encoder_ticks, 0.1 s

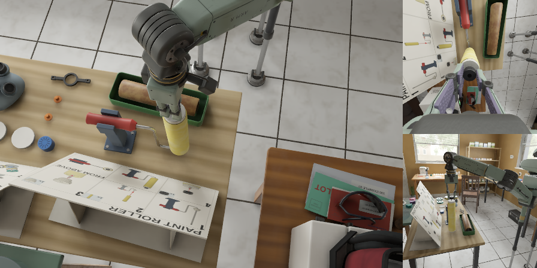R joints -27 120 88 65 63 104 -124, 796 -97 1076, 0 0 -100, -99 13 0, 26. Torso joints 619. Base. Camera 1103 5 1790, -33 -5 -94, -16 99 1
1739,3417,3048,2790,2762,3230,632,26,619,0,0,2048

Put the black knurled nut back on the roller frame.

1734,3412,3050,2803,2764,3221,626,14,619,0,0,2048
